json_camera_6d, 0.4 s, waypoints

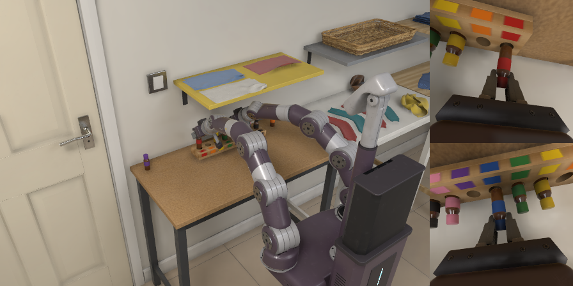R 77 -92 1844, -42 20 88, -83 31 -46, 22. L -80 -38 1769, -41 20 89, -84 30 -46, 22. Base. Camera 1027, -2 -84 -54
{"right": {"position": [0.077, -0.092, 1.844], "rotation": [0.366, 0.930, -0.038, -0.831, 0.308, -0.464], "gripper": 0.022}, "left": {"position": [-0.080, -0.038, 1.769], "rotation": [0.364, 0.930, -0.046, -0.837, 0.305, -0.455], "gripper": 0.022}, "base": [0.000, 0.000, 0.000]}

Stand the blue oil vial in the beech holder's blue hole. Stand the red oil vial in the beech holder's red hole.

{"right": {"position": [0.078, -0.091, 1.846], "rotation": [0.365, 0.930, -0.036, -0.831, 0.308, -0.464], "gripper": 0.019}, "left": {"position": [-0.079, -0.037, 1.768], "rotation": [0.363, 0.931, -0.046, -0.837, 0.303, -0.456], "gripper": 0.019}, "base": [0.000, 0.000, 0.000]}
